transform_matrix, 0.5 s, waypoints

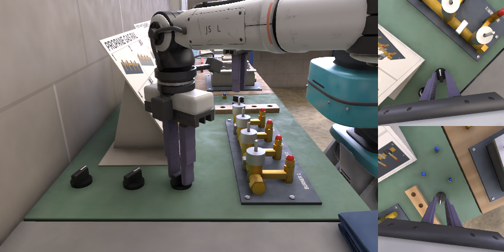R 313 -228 59, 0 0 -100, -59 -80 0, 26. L 477 273 23, 0 0 -100, -74 68 0, 26. Base. Camera 431 757 316, 5 -93 -37, -100 -4 -3
right matrix: 0.804 -0.594 0.002 0.313 -0.594 -0.804 -0.001 -0.228 0.002 0.000 -1.000 0.059; gripper: 0.026
left matrix: -0.676 -0.737 -0.002 0.477 -0.737 0.676 -0.002 0.273 0.003 0.000 -1.000 0.023; gripper: 0.026
base: 0.000 0.000 0.000

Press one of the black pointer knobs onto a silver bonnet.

left matrix: -0.676 -0.737 -0.001 0.477 -0.737 0.676 -0.002 0.273 0.002 0.000 -1.000 0.023; gripper: 0.000
